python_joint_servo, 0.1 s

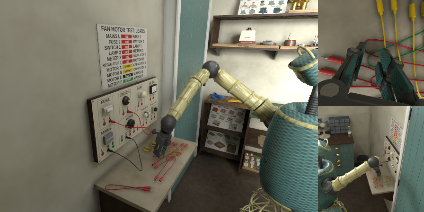R joints 127 19 43 104 -77 -58 -75, 772 -75 826, 24 -17 -96, -57 -82 0, 30. Torso joints 482. Base. Camera 617 921 1500, 15 -93 -34, -99 -17 2
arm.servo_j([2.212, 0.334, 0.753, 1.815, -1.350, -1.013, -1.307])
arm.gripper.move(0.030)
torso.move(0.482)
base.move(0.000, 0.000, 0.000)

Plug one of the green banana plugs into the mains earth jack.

arm.servo_j([2.209, 0.308, 0.724, 1.829, -1.408, -0.984, -1.259])
arm.gripper.move(0.013)
